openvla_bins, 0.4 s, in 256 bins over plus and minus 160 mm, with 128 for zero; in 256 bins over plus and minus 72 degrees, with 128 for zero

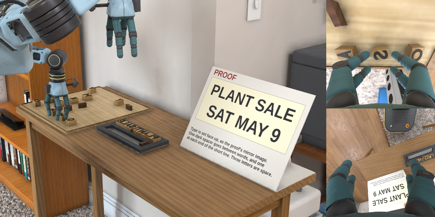R -111 -164 1362, 0 94 34, -30 -32 90, 112, tips 19 -66 131, 19 66 131, -19 66 131, -19 -66 131. L -411 22 1991, -5 95 30, 64 26 -73, 43, tips 19 29 131, 19 -30 131, -19 -30 131, -19 29 131. Base. Camera 736, 0 -94 -34

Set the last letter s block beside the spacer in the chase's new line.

128 128 128 128 128 128 255 128 128 128 128 128 128 128 128 128 128 128 128 128 128 128 128 128 128 75 128 124 128 128 132 128 128 132 128 128 125 128 128 128 128
